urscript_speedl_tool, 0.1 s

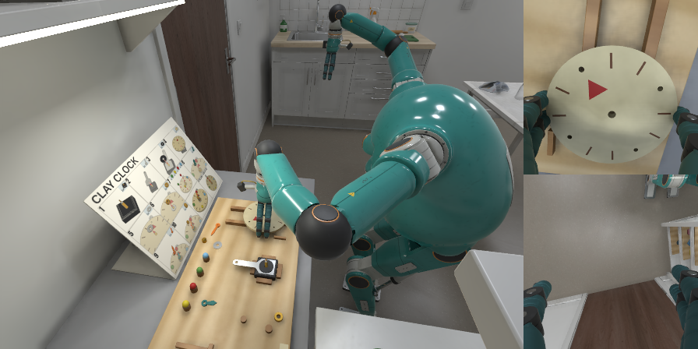R 312 382 1286, 0 100 0, -37 0 -93, 126, tips 0 -75 146, 12 74 147, -12 74 147. L -8 611 588, -6 100 1, 7 -1 100, 126, tips 0 76 145, 12 -71 146, -12 -72 146. Base. Camera 645, -2 61 80, 100 3 0

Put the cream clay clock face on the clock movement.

speedl(in_tool([0.000, 0.000, 0.000, 0.00, 0.00, 0.00]), a=5) # right
rq_move(0) # right
set_thumb([0.000, 0.000, 0.000]) # right
set_index([0.000, 0.000, 0.000]) # right
set_middle([0.000, 0.000, 0.000]) # right
speedl(in_tool([0.002, -0.002, -0.020, 0.00, 0.00, 0.00]), a=5) # left
rq_move(22) # left
set_thumb([0.000, 0.000, 0.000]) # left
set_index([0.000, 0.000, 0.000]) # left
set_middle([0.000, 0.000, 0.000]) # left
set_base([0.000, 0.000, 0.00])
